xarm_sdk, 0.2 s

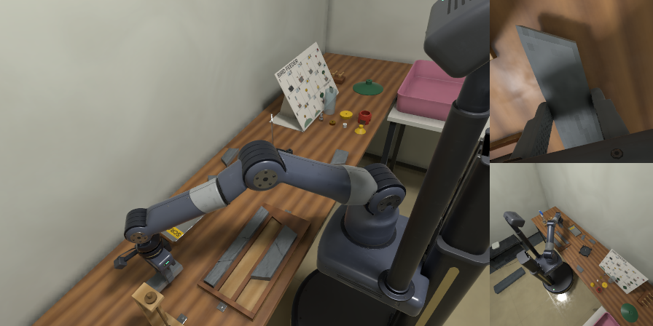R 515 450 48, 0 0 -100, 99 -10 0, 44. Base. Camera -21 684 866, 47 -60 -64, -83 -55 -10
arm.set_servo_cartesian([515.4, 450.4, 48.1, -179.7, 0.3, 84.0])
arm.set_gripper_position(340)
base.move(0.0, 0.0, 0.0)

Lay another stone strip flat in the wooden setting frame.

arm.set_servo_cartesian([506.6, 446.2, 67.7, -179.4, 0.4, 76.9])
arm.set_gripper_position(264)
base.move(-0.1, -0.2, 0.0)
